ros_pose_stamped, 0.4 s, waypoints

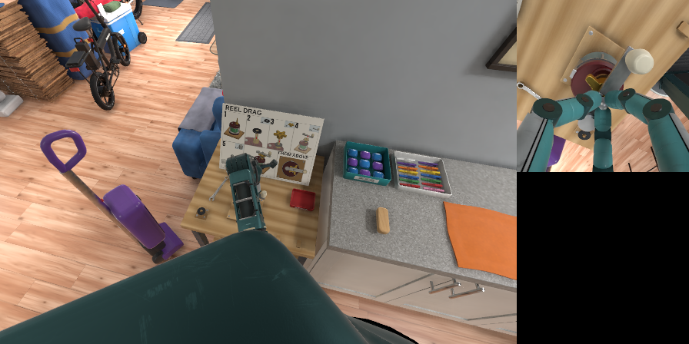R 214 496 159, 0 0 -100, -58 -82 0, 6, tips 0 -11 153, 10 6 152, -10 6 152. Base. Head 66 54. Camera 61 67 897, 24 54 -81, 91 -41 0
pose: {position: {x: 0.2138, y: 0.4960, z: 0.1594}, orientation: {x: -0.953, y: 0.303, z: 0.001, w: 0.000}}
gripper: {position: 0.0057}
thumb: {thumb_x: 0.0000, thumb_y: -0.0107, thumb_z: 0.1528}
index: {index_x: 0.0098, index_y: 0.0057, index_z: 0.1525}
middle: {middle_x: -0.0099, middle_y: 0.0057, middle_z: 0.1519}
base: {forward: 0.0000, left: 0.0000, turn_left: 0.000}
head: {pan: 1.150, tilt: 0.942}

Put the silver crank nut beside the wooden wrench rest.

pose: {position: {x: 0.2139, y: 0.4961, z: 0.1595}, orientation: {x: -0.963, y: 0.268, z: 0.000, w: 0.001}}
gripper: {position: 0.0000}
thumb: {thumb_x: 0.0000, thumb_y: -0.0047, thumb_z: 0.1499}
index: {index_x: 0.0043, index_y: 0.0016, index_z: 0.1495}
middle: {middle_x: -0.0065, middle_y: 0.0033, middle_z: 0.1500}
